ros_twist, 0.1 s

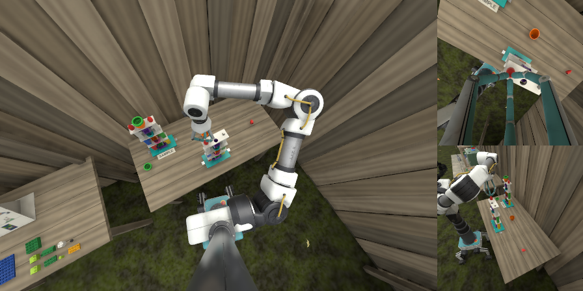R 419 -18 396, 0 0 -100, 25 -97 0, 7, tips 0 -10 200, 9 5 200, -8 5 200. Base. Camera 112 -19 1082, 35 -8 -93, -23 -97 0

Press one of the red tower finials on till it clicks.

twist: {linear: {x: 0.002, y: -0.001, z: -0.025}, angular: {x: 0.00, y: 0.00, z: 0.00}}
gripper: {position: 0.007}
thumb: {thumb_x: 0.000, thumb_y: 0.000, thumb_z: 0.000}
index: {index_x: 0.000, index_y: 0.000, index_z: 0.000}
middle: {middle_x: 0.000, middle_y: 0.000, middle_z: 0.000}
cmd_vel: {linear: {x: 0.000, y: 0.000}, angular: {z: 0.00}}
